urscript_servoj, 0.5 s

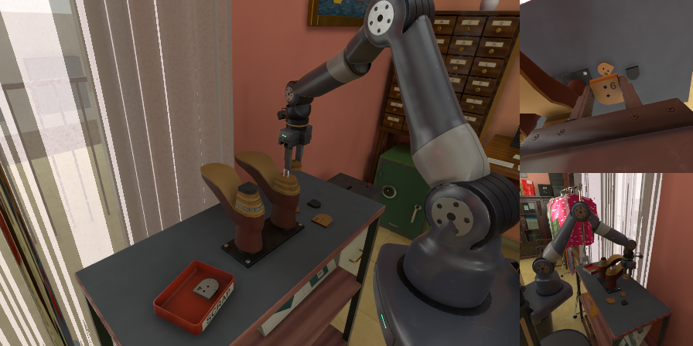R joints 50 43 76 0 60 -17, 385 -388 165, 1 0 -100, -55 -84 0, 43. Torso joints 538. Camera 351 488 570, 14 -88 -45, -98 -17 3
servoj([0.8758, 0.7504, 1.3338, 0.0058, 1.0506, -0.2994])
rq_move(156)
set_torso([0.538])

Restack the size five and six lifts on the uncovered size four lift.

servoj([0.8029, 0.5577, 1.4721, 0.0050, 1.1054, -0.2171])
rq_move(179)
